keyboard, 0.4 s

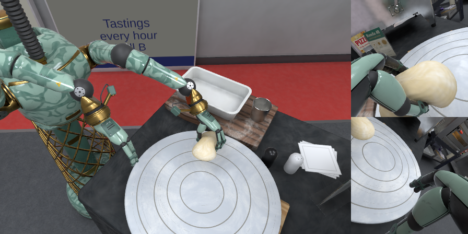R -149 567 370, 0 100 0, 73 0 -68, 81, tips 13 -10 103, 18 89 104, 3 90 105. L 105 645 438, -5 92 -39, -89 13 43, 43, tips 13 -9 104, 17 -64 106, 4 -65 106. Camera 775, 0 75 66, 100 0 0

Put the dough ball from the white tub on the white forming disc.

L> a26 f22 s81 k3 e4 l2 x15
